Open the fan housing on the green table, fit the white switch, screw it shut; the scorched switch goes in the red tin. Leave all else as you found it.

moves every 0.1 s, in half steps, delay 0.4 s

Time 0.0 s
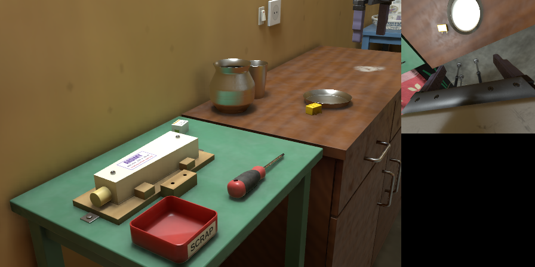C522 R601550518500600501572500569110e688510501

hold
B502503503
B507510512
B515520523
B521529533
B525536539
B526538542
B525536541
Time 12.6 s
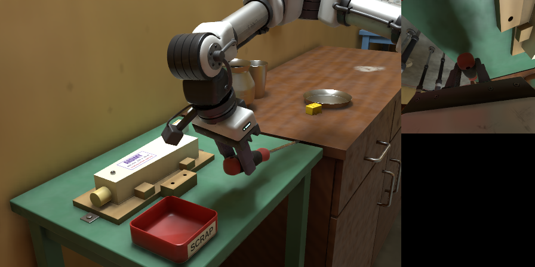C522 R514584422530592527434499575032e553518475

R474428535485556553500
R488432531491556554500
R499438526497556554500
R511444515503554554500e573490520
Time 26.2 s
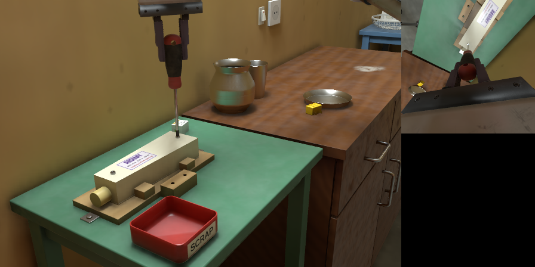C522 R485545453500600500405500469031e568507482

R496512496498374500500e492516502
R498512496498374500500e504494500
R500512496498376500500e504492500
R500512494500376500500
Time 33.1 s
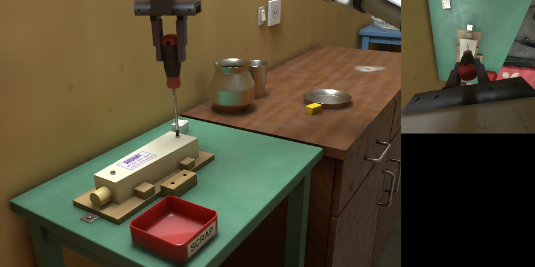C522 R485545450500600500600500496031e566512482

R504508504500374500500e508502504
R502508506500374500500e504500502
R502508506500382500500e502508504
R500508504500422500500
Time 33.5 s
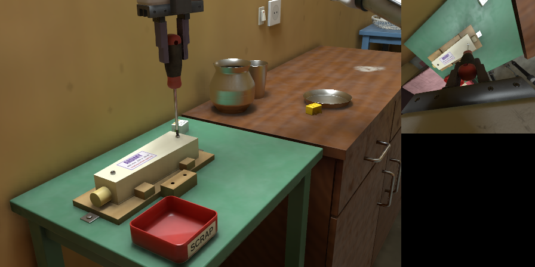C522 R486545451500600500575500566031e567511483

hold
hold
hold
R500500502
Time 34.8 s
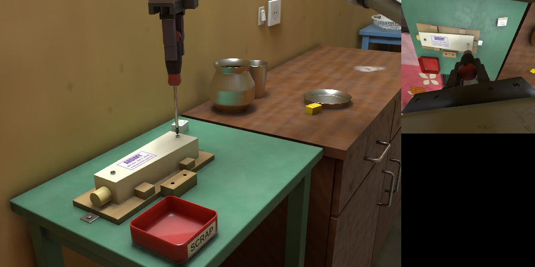C522 R487543451500600500537500593031e568509482

R496498502502624500500e500492496
R494500502502624500500e498500498
R496500504502624500500e498504500
R496500506500624500500
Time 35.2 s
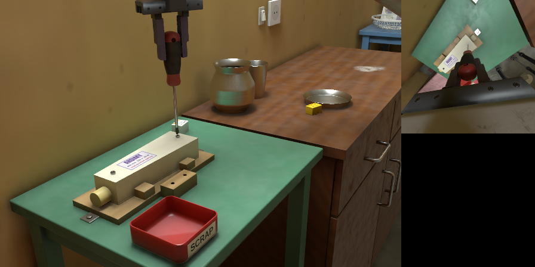C522 R485543451500600500598500521031e569502480

R498500506500624500500e500500500
R498498506502624500500e502498500
R500500506502624500500e502502502
R502500506502624500500e502502502
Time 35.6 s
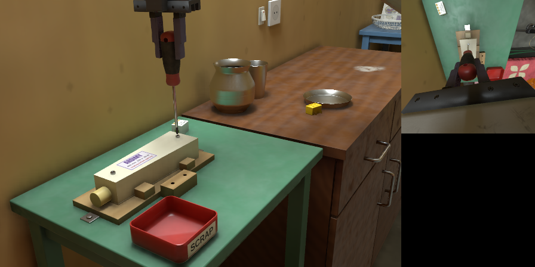C522 R484543451500600500585500448031e568502479

R504500506500624500500
R504500504500624500500e504500502
R504498504500624500500e506498502
R504500502500624500500e502508506
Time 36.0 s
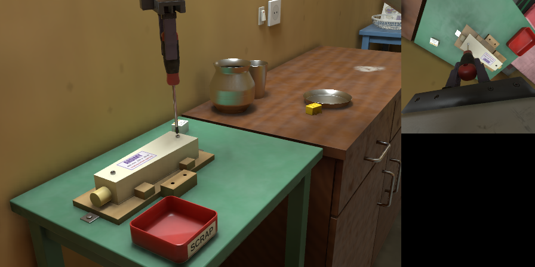C522 R484543452500600500504500400031e568502479

R506502502502624500500e506500502
R506506498502616500500e504502502
R504510498500576500500e502510506
R500514500498524500500e495522510
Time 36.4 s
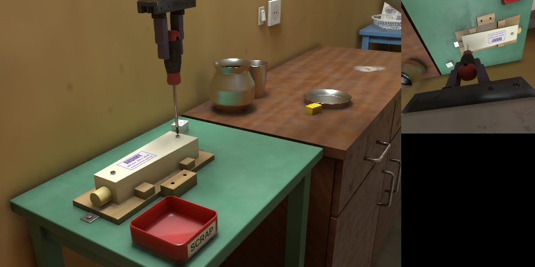C522 R485543453500600500427500432031e569502480

R498512502500458500500e491528510
R494510500500408500500
R494510500500380500500e490520503
R494510500500374500500
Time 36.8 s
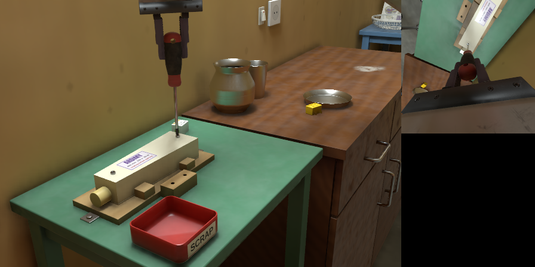C522 R486544453500600500400500491031e570504481

R494510498500374500500
R494510498500374500500
R496510496500374500500
R496510496500372500500
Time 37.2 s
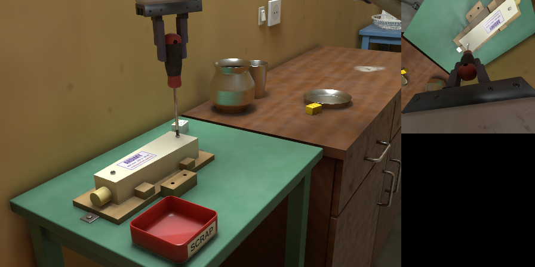C522 R485544453500600500424500435031e568507482

R498510496500372500500e496504500
R498510496500374500500
R502510496500374500500
R502510496500374500500e504498502
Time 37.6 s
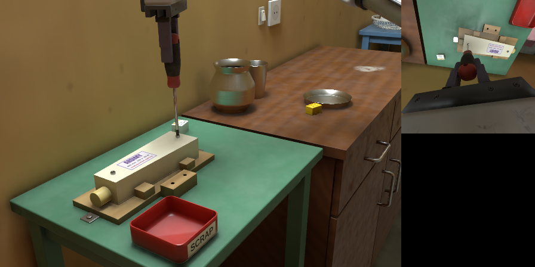C522 R484544452500600500490500401031e566511482

R502510498500374500500e508494502
R504510498500374500500e504506504
R504510500500372500500e504504504
R504510500500372500500e508498504
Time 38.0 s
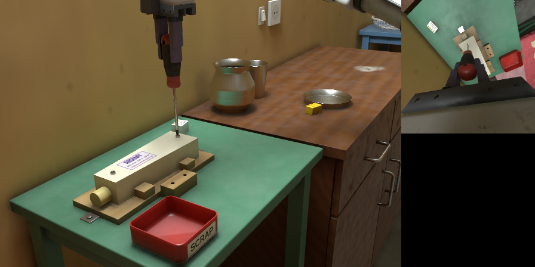C522 R484544451500600500577500436031e565512482

R504510502500372500500
R504510502500374500500e508500504
R504510504500374500500e508500504
R504510504500374500500e504510506
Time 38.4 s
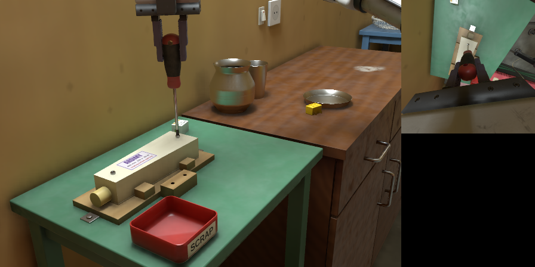C522 R486544450500600500598500517031e566511483

R502510506500372500500
R502510506498380498500e500516506
R500510504500422500500e502504502
R500510502500466500500e504500502
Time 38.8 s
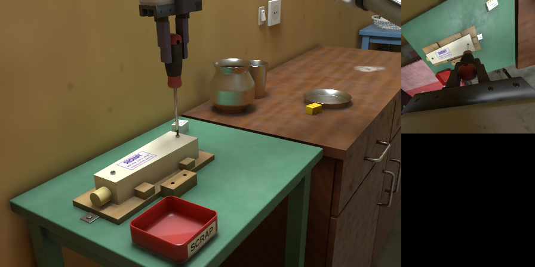C522 R487544451500600500550500586031e567512483

hold
hold
R500500502
R498492500500508500500
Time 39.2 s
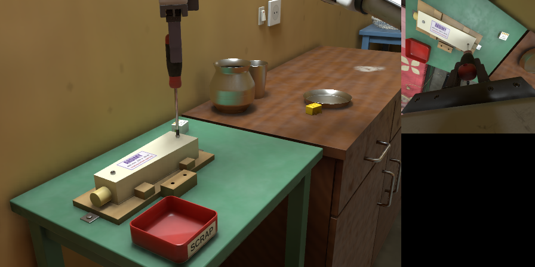C522 R487544452500600500489500599031e567513484

R498490498500548500500
R498492496500592500500
R498496496500618500500
R496498496500624500500
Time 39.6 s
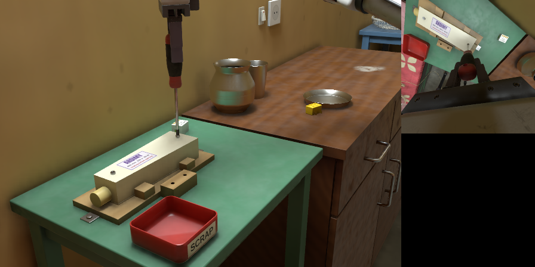C522 R487544452500600500486500599031e567513484

R494500496500624500500
R494500498500624500500
R494500500502624500500
R494500500502624500500
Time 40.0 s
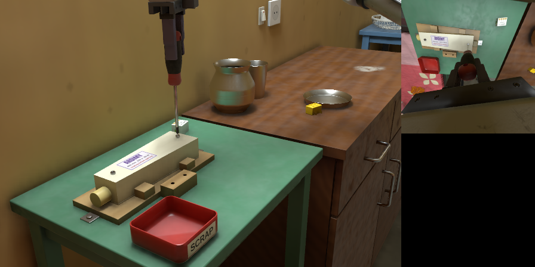C522 R487543451500600500537500593031e567509483

R494498502500624500500e500486492
R494500504500624502500
R496500504500624500500e498504500
R496498504502624500500e496502500
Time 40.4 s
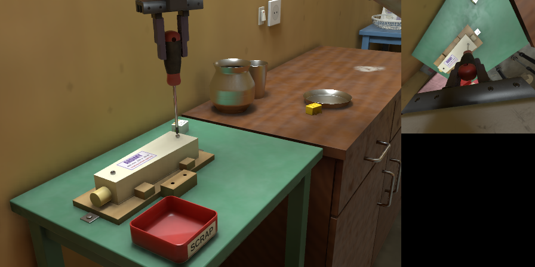C522 R486543451500600500595500531031e568504480

R496500504500624500500e496506502
R498500508502624500500e500500500
R502500508500624500500e504494498
R502500506500624500500e504500502
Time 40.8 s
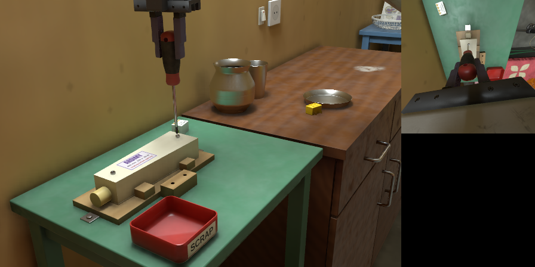C522 R484543451500600500579500439031e568502479

R504500504500624500500e504498502
R504500504502624500500e502504504
R506498504502624500500e504498502
R506500502500624500500e502504504
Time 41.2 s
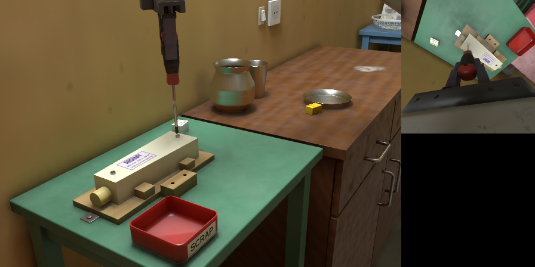C522 R484543452500600500515500401031e568502479

R506502502500624500500e504502504
R506506500500616500500
R504510500500576500500
R502514500500524500500
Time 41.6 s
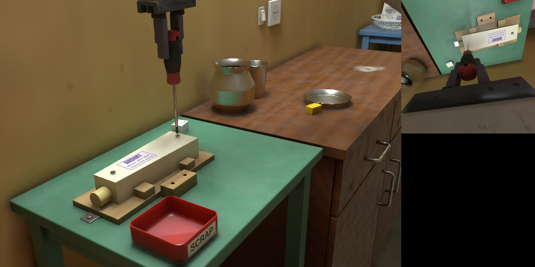C522 R485543453500600500434500425031e569502480

R496512500500458500500
R494510500500408500500
R492510500500380500500
R494510500500374500500
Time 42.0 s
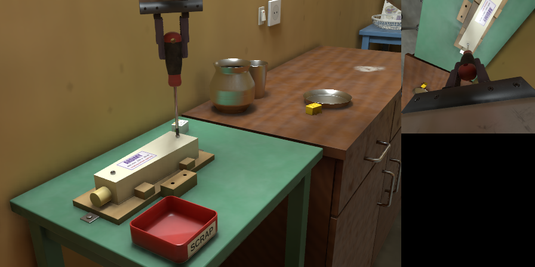C522 R486544453500600500400500491031e571501480

R494510498500374500500
R494510498500374500500e490522503
R494510496500374500500
R496510496500372500500
